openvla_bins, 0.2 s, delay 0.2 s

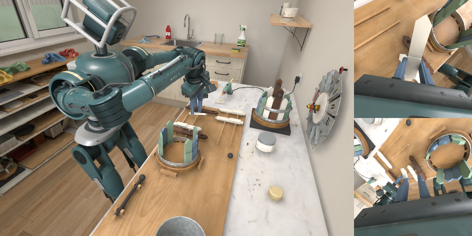R 81 -69 802, 15 58 80, -64 67 -37, 24. L 97 -30 1033, -2 100 3, -93 -1 -36, 30. Base. Camera 1501, 2 -85 -53

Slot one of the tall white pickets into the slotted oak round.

128 133 133 139 122 107 56 132 130 103 103 170 141 49 128 128 128
